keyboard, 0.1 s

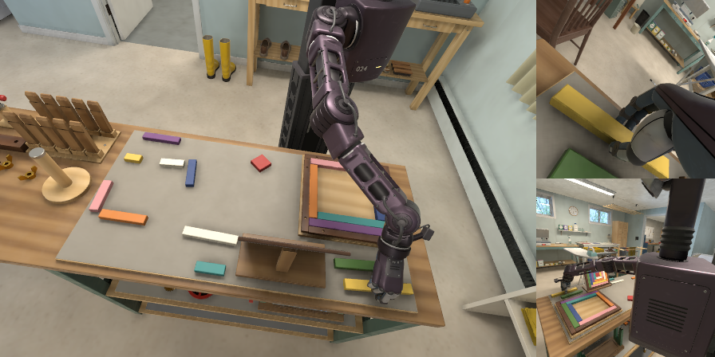R 326 634 155, 0 100 0, -10 0 -99, 19, tips 12 23 104, 21 54 106, 5 55 105, -8 34 52, -17 33 48. Base. Camera 665, 7 81 59, 100 -9 0

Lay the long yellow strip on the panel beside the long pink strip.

> r11 w2 x15 little 0 0 -1
